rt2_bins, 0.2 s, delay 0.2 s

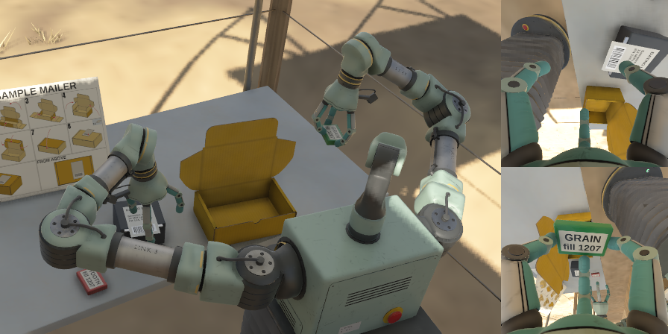R 451 -174 323, 2 19 -98, -81 58 9, 53, tips 0 -51 146, 36 25 146, -8 4 139. L 411 296 180, 0 -19 -98, 82 56 -10, 112, tips 0 64 147, 55 -32 147, -55 -32 147. Base. Camera -704 685 1291, 68 -39 -62, -40 -91 12

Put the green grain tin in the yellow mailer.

0 135 151 99 128 128 131 187 128 128 128 128 128 128 128 128 128 128 128 128 128 128 128 53 128 128 128 128 128 128 128 128 128 128 128 128
